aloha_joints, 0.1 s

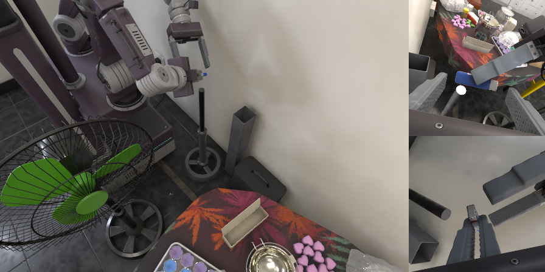R joints 88 0 133 52 77 107, 266 -353 290, 75 29 -59, 33 61 72, 10. L joints -44 34 85 69 58 -90, 279 -315 299, -32 -79 -53, -95 23 23, 92. Torso joints 221. Camera -121 -847 869, 35 42 -84, 76 -65 0
[-0.775, 0.587, 1.480, 1.197, 1.005, -1.571, 0.84, 1.533, 0.003, 2.328, 0.900, 1.350, 1.875, 0.09, 0.221]

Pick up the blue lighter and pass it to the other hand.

[-0.807, 0.618, 1.458, 1.212, 0.977, -1.575, 0.81, 1.533, 0.003, 2.328, 0.900, 1.350, 1.875, 0.00, 0.221]
